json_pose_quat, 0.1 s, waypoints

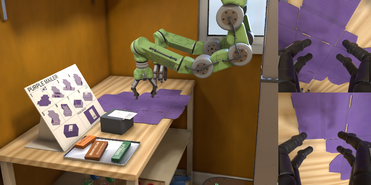R 501 -173 85, 0 14 -99, 0 99 14, 65, tips 18 -45 147, 18 36 147, -18 36 147, -18 -36 147. L 483 179 105, -1 -14 -99, 93 37 -6, 65, tips 18 45 147, 18 -36 147, -18 -36 147, -18 36 147. Base. Camera -41 1767 656, 31 -90 -31, -95 -32 -4
{"right": {"position": [0.501, -0.173, 0.085], "rotation": [0.001, 0.000, -0.998, -0.069], "gripper": 0.065, "thumb": [0.018, -0.045, 0.147], "index": [0.018, 0.036, 0.147], "middle": [-0.018, 0.036, 0.147], "ring": [-0.018, -0.036, 0.147]}, "left": {"position": [0.483, 0.179, 0.105], "rotation": [0.033, 0.559, 0.827, -0.061], "gripper": 0.065, "thumb": [0.018, 0.045, 0.147], "index": [0.018, -0.036, 0.147], "middle": [-0.018, -0.036, 0.147], "ring": [-0.018, 0.036, 0.147]}, "base": [0.000, 0.000, 0.000]}

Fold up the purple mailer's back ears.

{"right": {"position": [0.521, -0.167, 0.081], "rotation": [-0.001, 0.000, -0.996, -0.087], "gripper": 0.047, "thumb": [0.018, -0.037, 0.147], "index": [0.018, 0.024, 0.147], "middle": [-0.018, 0.024, 0.147], "ring": [-0.018, -0.024, 0.147]}, "left": {"position": [0.509, 0.194, 0.095], "rotation": [0.029, 0.372, 0.924, -0.081], "gripper": 0.047, "thumb": [0.018, 0.037, 0.147], "index": [0.018, -0.024, 0.147], "middle": [-0.018, -0.024, 0.147], "ring": [-0.018, 0.024, 0.147]}}
